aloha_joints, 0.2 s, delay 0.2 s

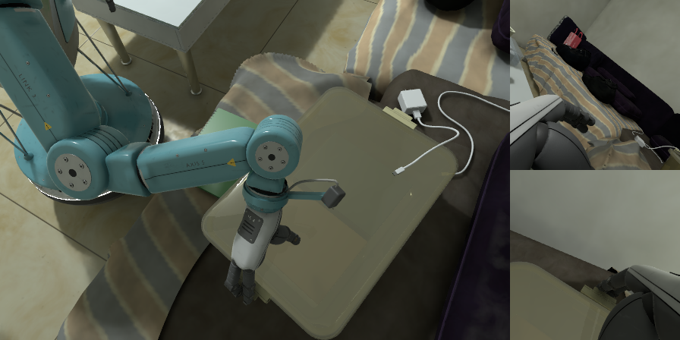R joints 32 45 18 87 5 -115 125, 441 -656 145, 20 -19 -96, -85 -53 -7, 96, tips 20 -10 123, 23 112 122, 4 109 125. L joints -35 31 -23 122 21 30 62, 294 105 139, 42 -90 -13, -91 -42 2, 96, tips 15 12 123, 21 -106 124, 4 -106 125. Torso joints 22. Camera 417 -763 714, 7 44 -89, 96 -27 -6
[-0.604, 0.539, -0.408, 2.127, 0.371, 0.517, 1.077, 1.00, 0.015, 0.012, 0.123, 0.021, -0.106, 0.124, 0.004, -0.106, 0.125, 0.559, 0.790, 0.317, 1.523, 0.080, -2.015, 2.176, 1.00, 0.020, -0.010, 0.123, 0.023, 0.112, 0.122, 0.004, 0.109, 0.125, 0.022]

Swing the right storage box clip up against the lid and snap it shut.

[-0.603, 0.536, -0.407, 2.133, 0.372, 0.507, 1.074, 1.00, 0.015, 0.012, 0.123, 0.021, -0.106, 0.124, 0.004, -0.106, 0.125, 0.595, 0.799, 0.212, 1.455, 0.093, -2.009, 2.220, 0.95, 0.016, -0.002, 0.124, 0.021, 0.106, 0.124, 0.004, 0.106, 0.126, 0.021]
